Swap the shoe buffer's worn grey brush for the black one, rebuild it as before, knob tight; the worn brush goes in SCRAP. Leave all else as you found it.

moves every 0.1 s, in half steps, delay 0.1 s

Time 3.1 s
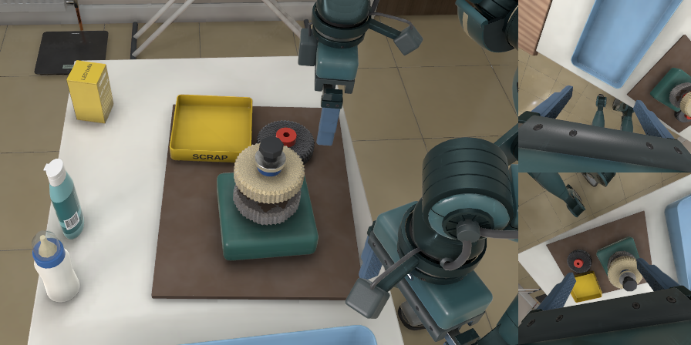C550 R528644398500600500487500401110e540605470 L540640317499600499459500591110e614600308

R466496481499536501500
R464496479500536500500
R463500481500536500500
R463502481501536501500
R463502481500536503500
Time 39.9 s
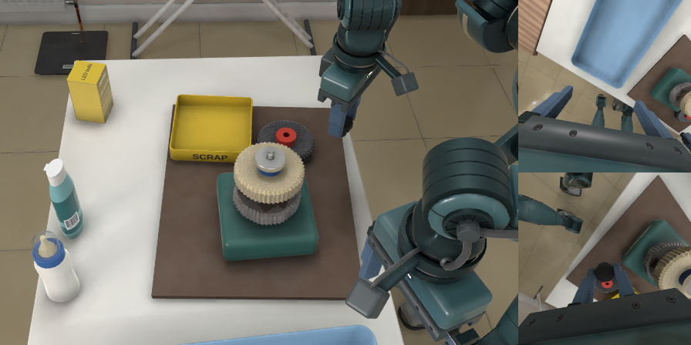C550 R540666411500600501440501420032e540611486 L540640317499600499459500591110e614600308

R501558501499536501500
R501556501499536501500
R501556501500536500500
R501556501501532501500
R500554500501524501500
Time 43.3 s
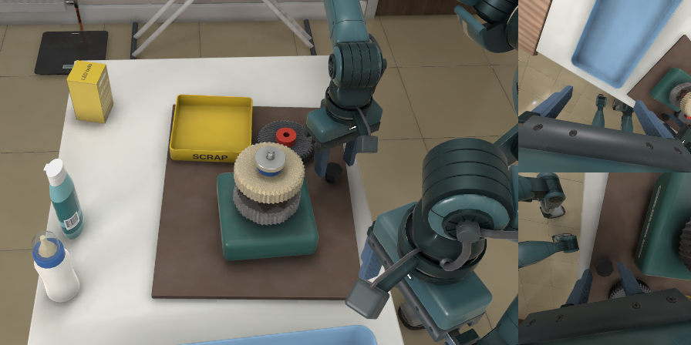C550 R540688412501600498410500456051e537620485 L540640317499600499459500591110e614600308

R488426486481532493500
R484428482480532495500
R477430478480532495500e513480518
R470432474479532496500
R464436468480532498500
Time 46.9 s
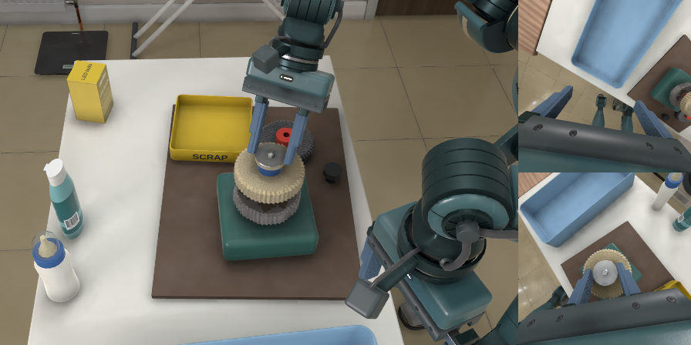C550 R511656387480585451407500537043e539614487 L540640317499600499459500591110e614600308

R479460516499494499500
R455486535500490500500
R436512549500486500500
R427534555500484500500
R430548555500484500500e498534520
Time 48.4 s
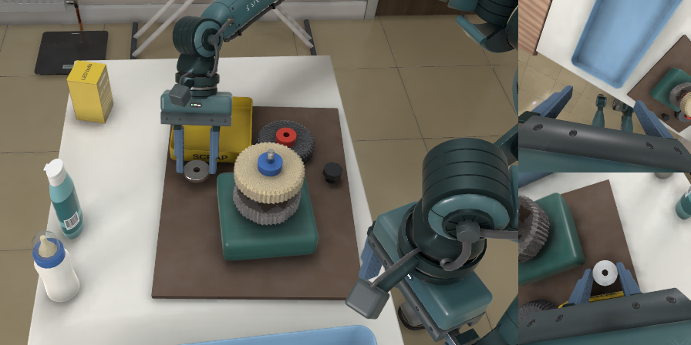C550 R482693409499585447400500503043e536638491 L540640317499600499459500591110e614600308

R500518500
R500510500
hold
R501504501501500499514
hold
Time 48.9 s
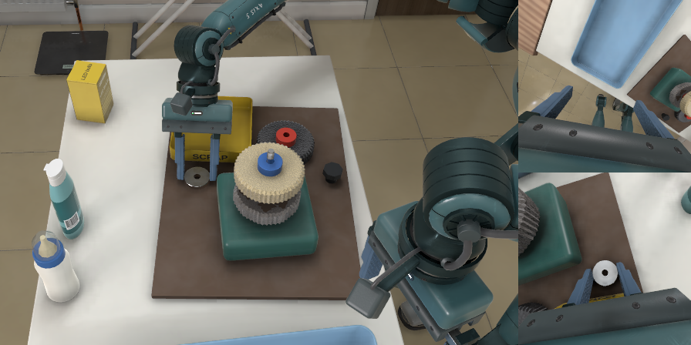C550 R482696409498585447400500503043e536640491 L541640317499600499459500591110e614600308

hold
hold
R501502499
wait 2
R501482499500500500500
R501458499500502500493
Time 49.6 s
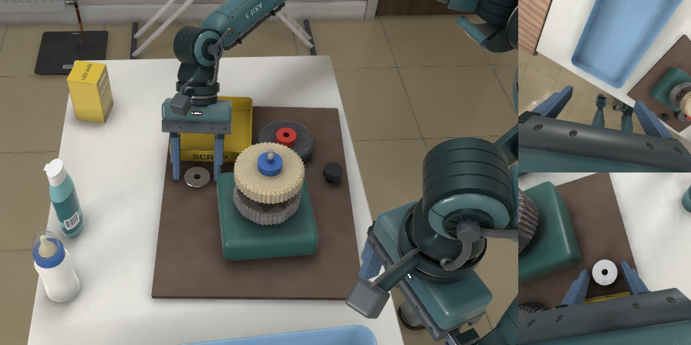C550 R482696409499585447400500503057e536640490 L541640317499600499459500591110e614600308

R497428500500506500500e504460507
R497412500500510500500e504456507
R499400499500512500500e506456506
R500396497500514500500e506454503
R503394494500514500500
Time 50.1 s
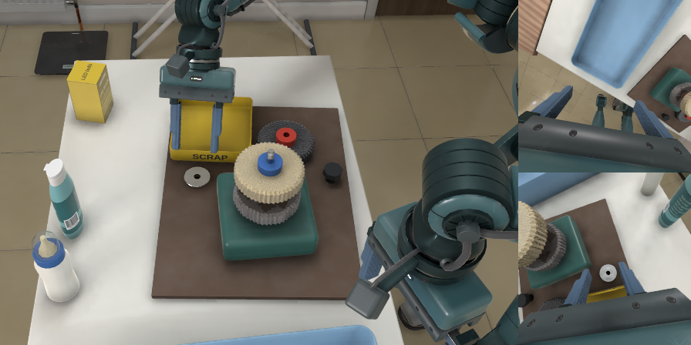C550 R482675409495585447401500510050e537631492 L541640317499600499459500591110e614600308

R507396493500512500500
R511402491500512500500
R517408486500512500500
R532432473500512500500
R547458460500512500500
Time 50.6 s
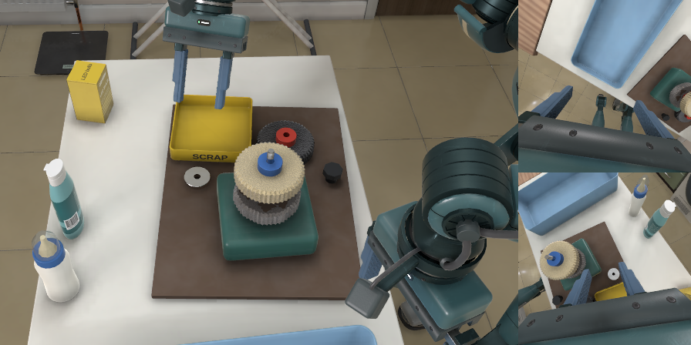C550 R486649407488585448402500522050e539620491 L540640317499600499459500591110e614600308

R563476449500512500500
R574484443500512500500
R578488439500512500500e507468487
R572492442500512500500
R556510457500510500500
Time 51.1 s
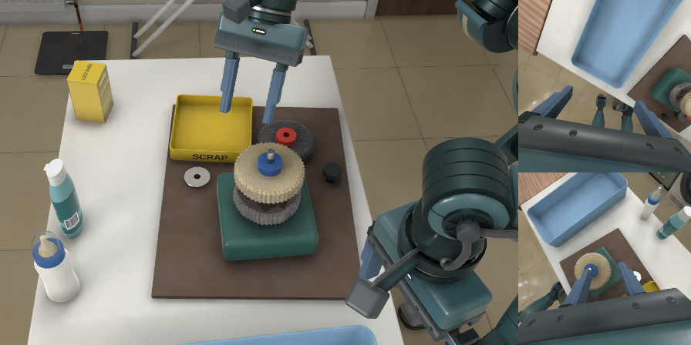C550 R504644392482585450406500533050e540612489 L540640317499600499459500591110e614600308

R538530472500508500500
R518534487
R506528494
R500518500
R500512500
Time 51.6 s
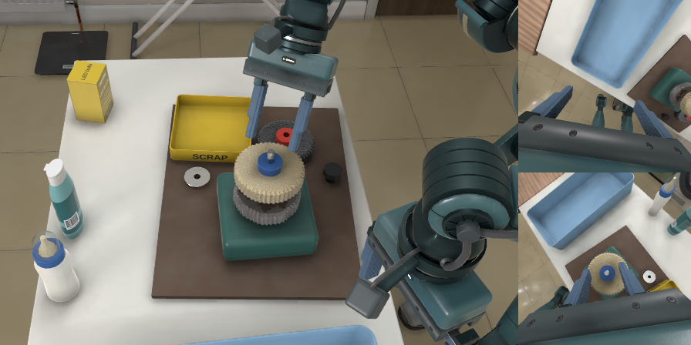C550 R511650387480585451407500537050e540611486 L540640317499600499459500591110e614600308

hold
hold
hold
R500514500
R500530500
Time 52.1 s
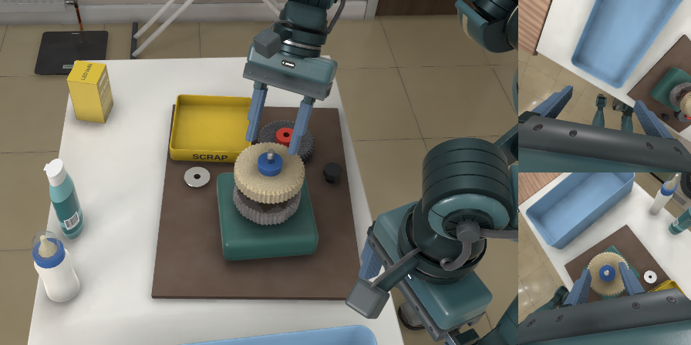C550 R511651387480585451407500537050e540612486 L541640317499600499459500591110e614600308

R499538501
R500534500
R500526500
R500518500
R500512500
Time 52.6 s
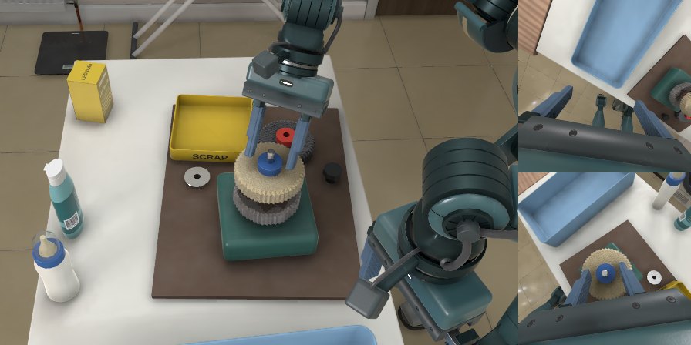C550 R511659387480585451407500537050e539615487 L540640317499600499459500591110e614600308

R500508500
hold
hold
R501500501500500500481
hold
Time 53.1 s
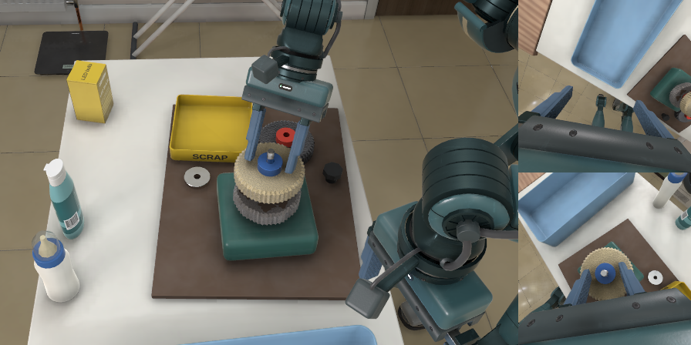C550 R511661387480585451407500537050e539615487 L540640317499600499459500591110e614600308

hold
hold
hold
hold
R500478500
R500454500e507478498
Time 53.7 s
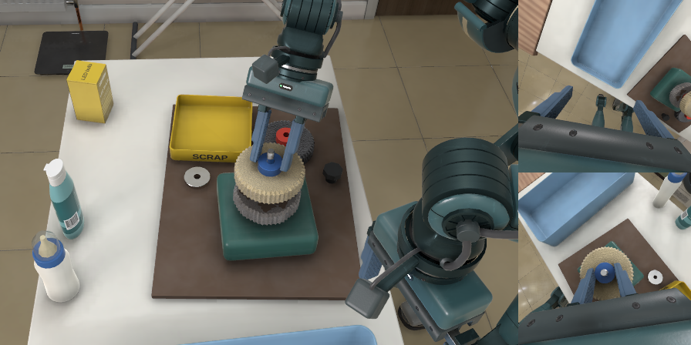C550 R511661387480585451407500537035e539615487 L540640317499600499459500591110e614600308

R499436499e508472497
R497432500e508474494
R494432503499502499500e508476494
R486436506499504499500
R458464515499508501500
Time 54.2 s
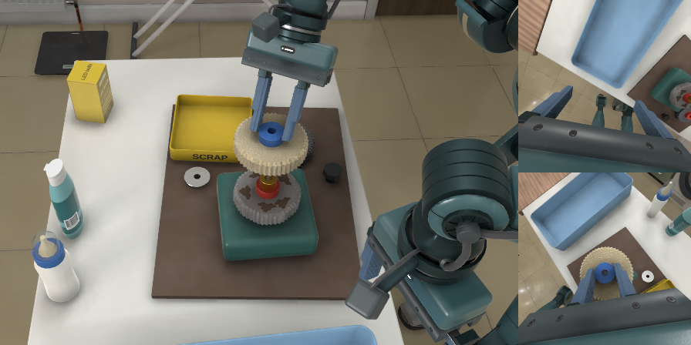C550 R510644388480585451408501538035e541609486 L541640317499600499459500591110e614600308

R431498525500510500500
R414532534500512500500
R409550537500514500500
R409562537501516501500
R410566536501516501500
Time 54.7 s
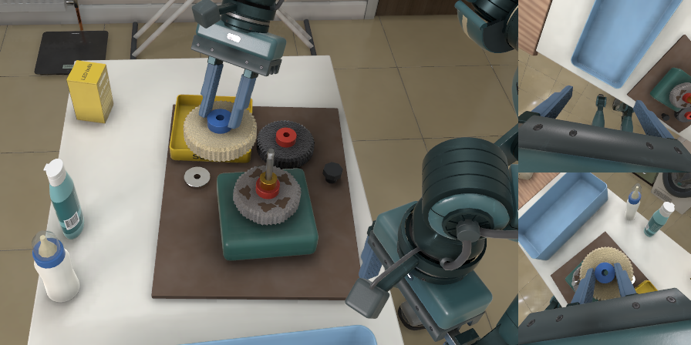C550 R490648395475585453412501547035e539613486 L540640317499600499460500591110e614600308

R414568534499514501500
R416568533499514501500
R417570534501514501500
R419572533501514501500
R421576533500516500500
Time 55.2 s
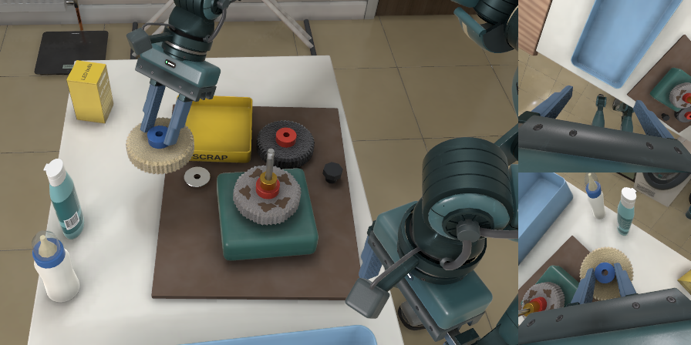C550 R467666404469585457419500559035e536622483 L540640317499600499459500591110e614600308

R427580530500516500500
R442578522500512503500
R462572513500508503500
R480554506
R493536502e498508490
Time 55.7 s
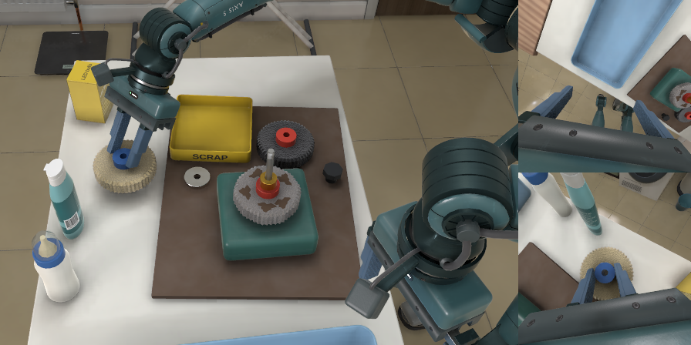C550 R452687410464585461426500567035e533634475 L540640317499600499459500591110e614600308

R500520500e497500494
R501510499e500504500
hold
hold
hold
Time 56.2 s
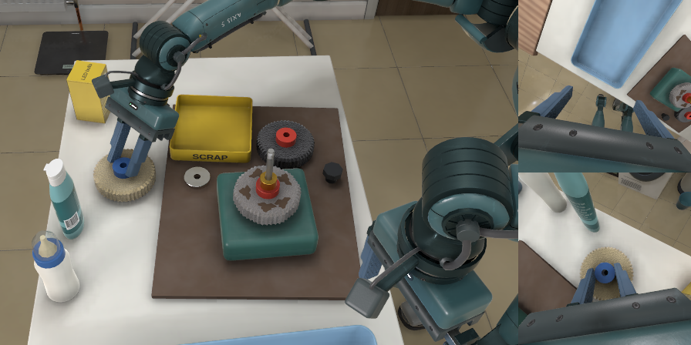C550 R451691410464585461426500567035e532636474 L540640317499600499459500591110e614600308

hold
R500502500
R500506500
R500508500
R500508500
R500508500
R501512501
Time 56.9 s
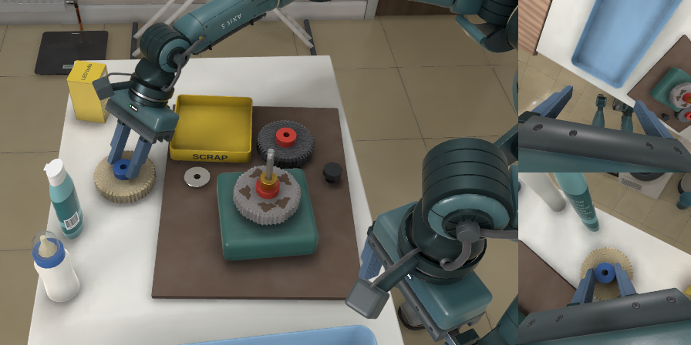C550 R451692410464584460426500567035e532636474 L541640317499600499459500591110e614600308

R500500500
hold
hold
hold
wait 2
R500500500500500500514
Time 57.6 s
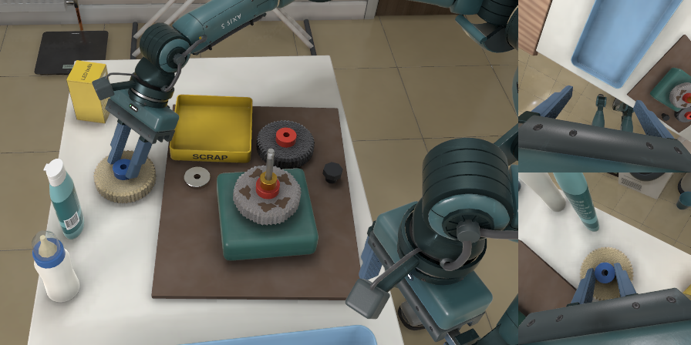C550 R451692410464585460426500567035e532636474 L540640317499600499459500591110e614600308

hold
hold
hold
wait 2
R503480500
R508458497501498499491
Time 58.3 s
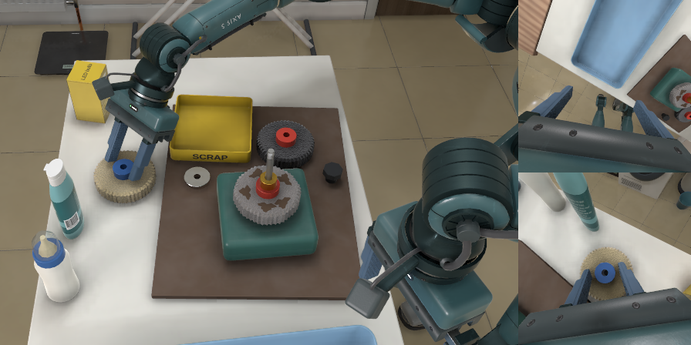C550 R451692410464585460426500567049e532636474 L540640317499600499459500591110e614600308

R528438488500494500500
R552434478499490499500
R569430475500486500500
R576432470500486500500
R580434469500486500500
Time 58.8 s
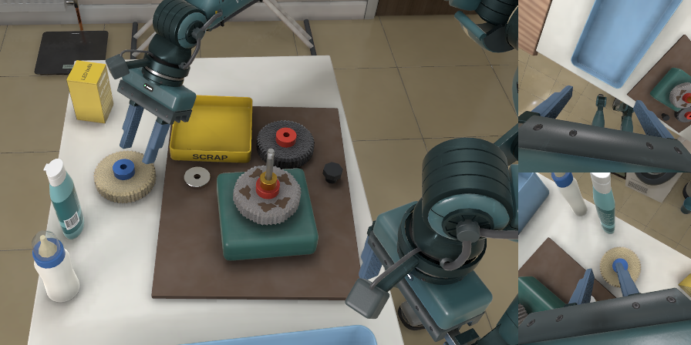C550 R461677406467585458421500562040e534628480 L540640317499600499459500591110e614600308

R580436469500486497500
R581438467500486497500
R581438465500484500500
R583440466500484500500
R584442467499486499500e513464507
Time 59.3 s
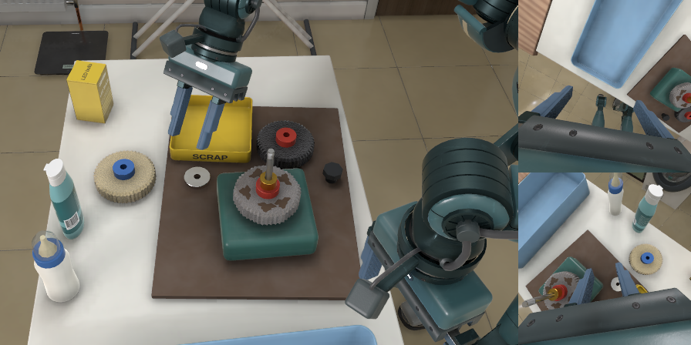C550 R483660398473585454414500551040e537619486 L540640317499600499459500591110e614600308

R586446466499486499500
R586454466501486499500
R577474469501488499500
R563492475500490500500
R538510484
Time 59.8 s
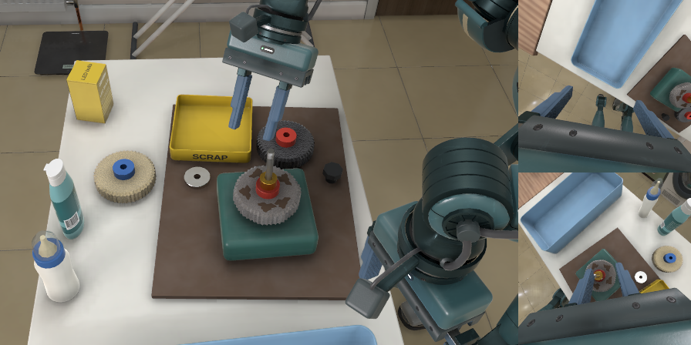C550 R506647389479585452408500540040e540611486 L541640317499600499459500591110e614600308

R515518493
R504518499
R500512500
hold
hold
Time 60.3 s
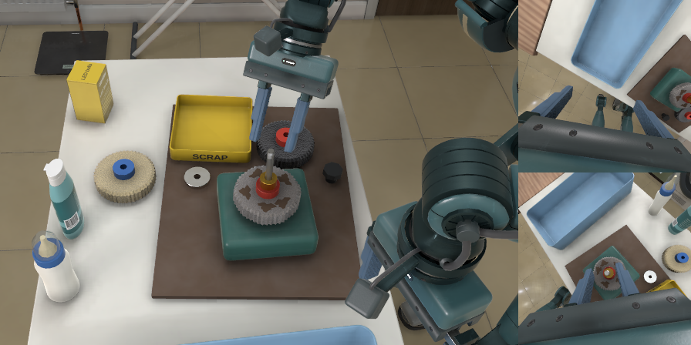C550 R511650387480585451407500538040e540612486 L540640317499600499459500591110e614600308

hold
hold
R500518500500498500500
R500538500
R500558503
R501566501
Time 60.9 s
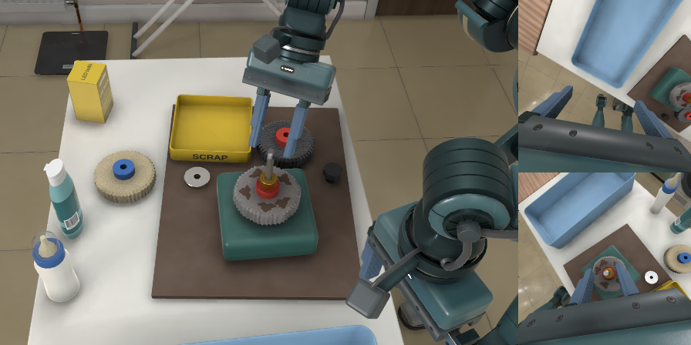C550 R511654387480585451407500537040e539613487 L541640317499600499459500591110e614600308

R500562500e496516501
R501552499
R501534499
R500522500
R499512501
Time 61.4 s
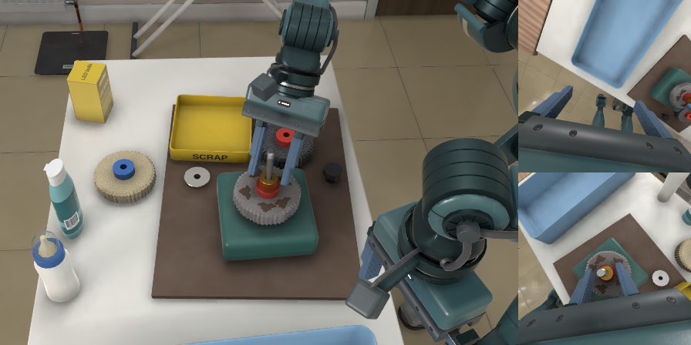C550 R511669387481585451407500537040e538618487 L541640317499600499459500591110e614600308

R500508500
hold
hold
R501500501500500500481
hold
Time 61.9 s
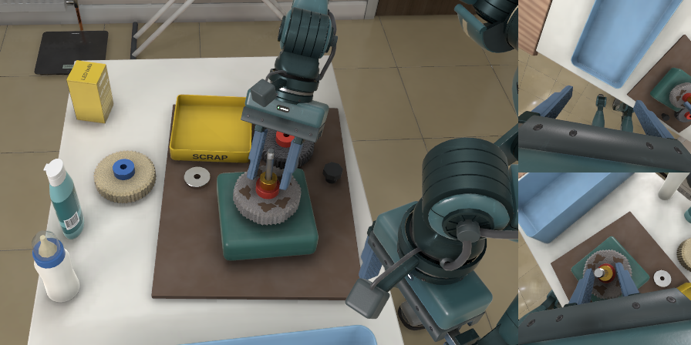C550 R511671387480585451407500537040e538619487 L540640317499600499459500591110e614600308

R500500500
hold
hold
hold
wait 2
R500480500
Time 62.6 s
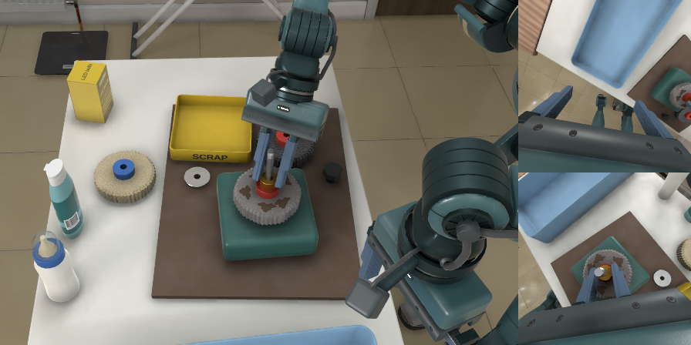C550 R511671387480585451407500537025e538619487 L540640317499600499459500591110e614600308

R500458500
R499440499
R500434500
R500432500
R503434500
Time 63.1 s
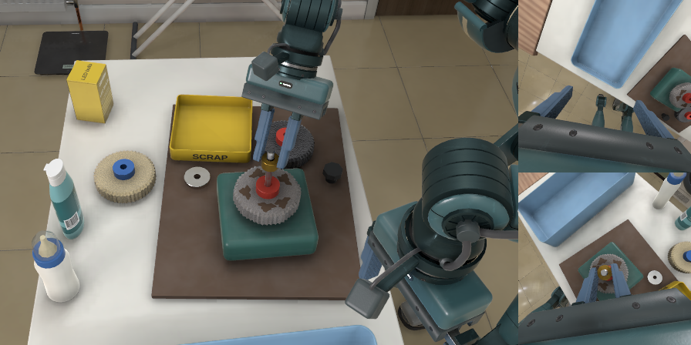C550 R511658387480585451407500537025e539615487 L540640317499600499459500591110e614600308

R516450498500502500500
R537472496500506500500
R561504495500508500500e510478504
R579534493500510500500
R583558494500512500500
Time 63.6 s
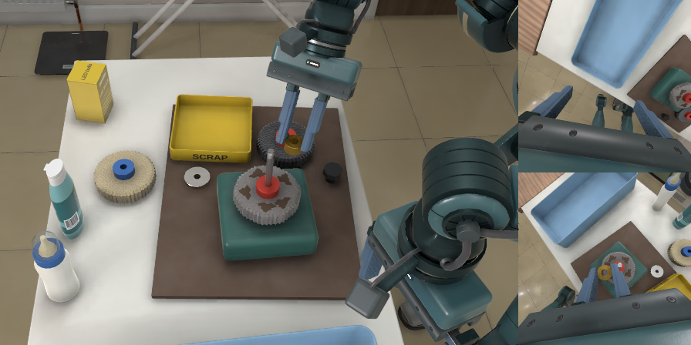C550 R520651387478585452409500541025e541609487 L540640317499600499459500591110e614600308

R575574494500512500500
R559588496499510499500
R547596498499510499500
R534602499500512500500e482526469
R523602500500512500500e481532465
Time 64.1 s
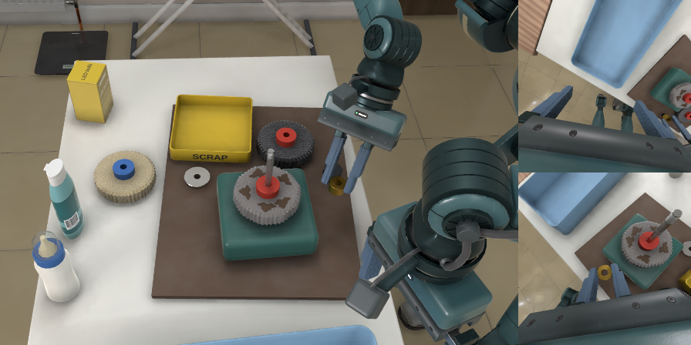C550 R537673386473585454414500550025e539611484 L540640317499600499459500591110e614600308

R514594500500510500500e480540472
R506578500e484540476
R501554501500502500500
R500532500
R500518500
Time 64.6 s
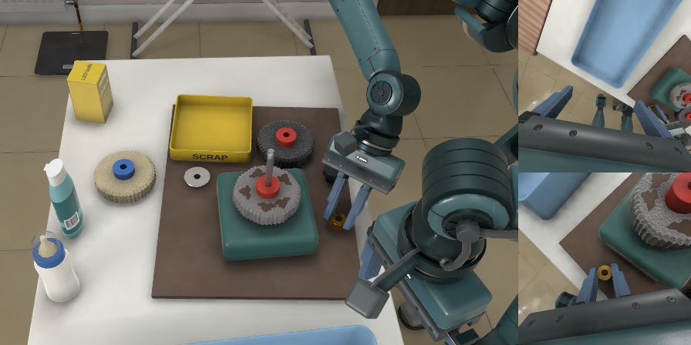C550 R539694386471585456417500555025e535620477 L540640317499600499459500591110e614600308

R500512500
hold
R499500501500500500513
hold
hold
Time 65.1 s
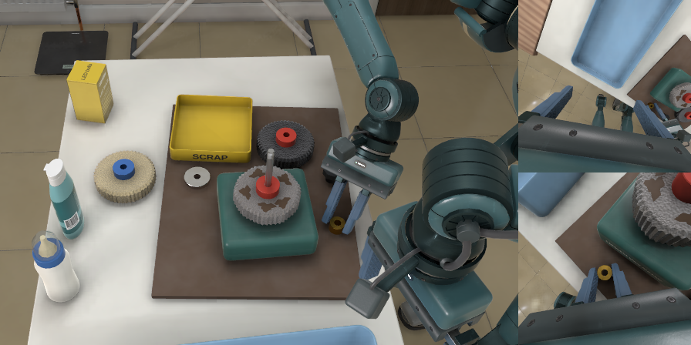C550 R539696386471585456417500555031e534623477 L540640317499600499459500591110e614600308

hold
hold
hold
R500478500
R500450500500500500513
R499422499500496500500e516450518
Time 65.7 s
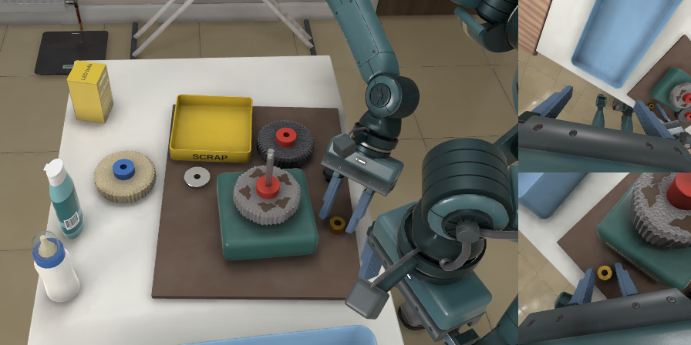C550 R539692386471585456417500555038e535622477 L540640317499600499459500591110e614600308

R496404499500490500500e523442522
R487392499500488500500
R480390500501488499500
R468394502501488499500
R453402502500488500500
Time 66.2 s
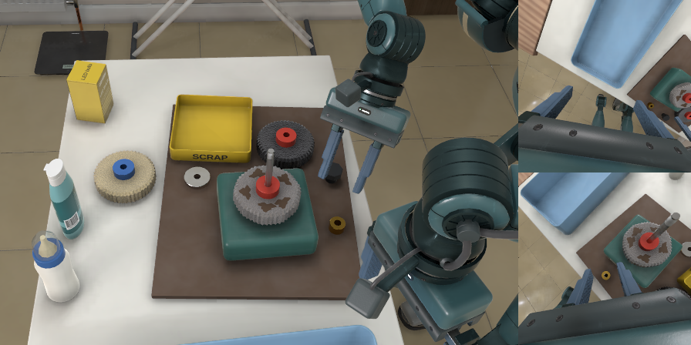C550 R536666386475585454412500548048e540609484 L540640317499600499459500591110e614600308

R432420504500490500500
R414440506500490500500
R411462506500490500500
R421480507500490500500e494510494
R446498504
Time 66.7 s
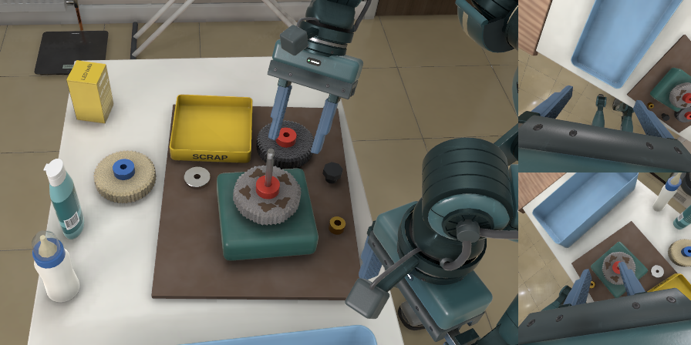C550 R517649387480585451408501539051e541609487 L540640317499600499459500591110e614600308

R470512502
R489514500
R494510500
R500506500
hold
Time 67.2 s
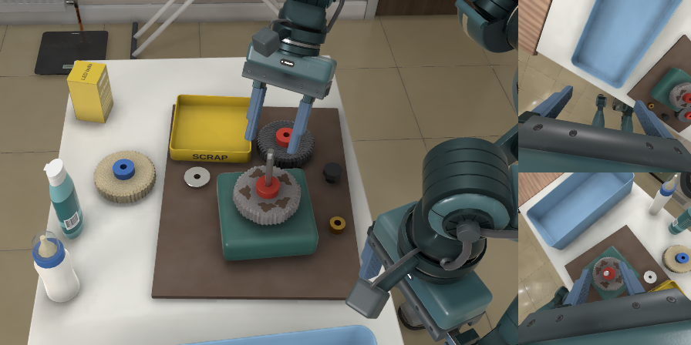C550 R510651387480585451407500538051e540611486 L541640317499600499459500591110e614600308

hold
hold
R500518500
R500540500500498500500
R500564500
R501576501
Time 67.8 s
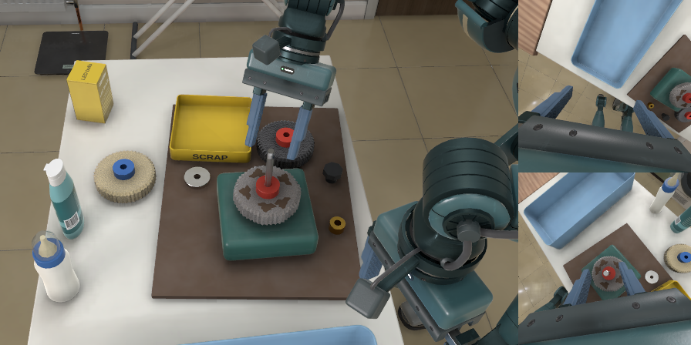C550 R511655387480585451407500537051e540613487 L541640317499600499459500591110e614600308

R501574501
R500560500
R500542500e497508497
R500526500
R500514500
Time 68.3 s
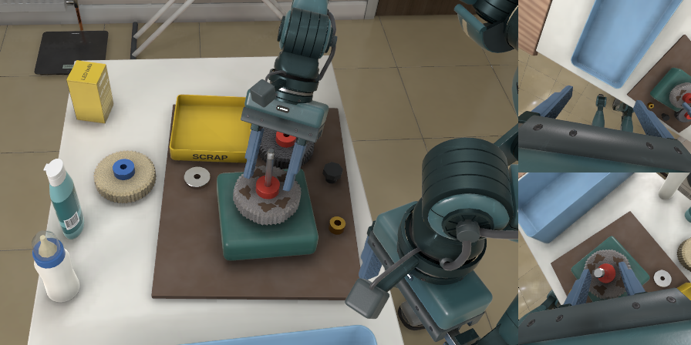C550 R511672387481585451407500537051e538619487 L540640317499600499459500591110e614600308

R500510500
hold
hold
R500500500500500500481
hold
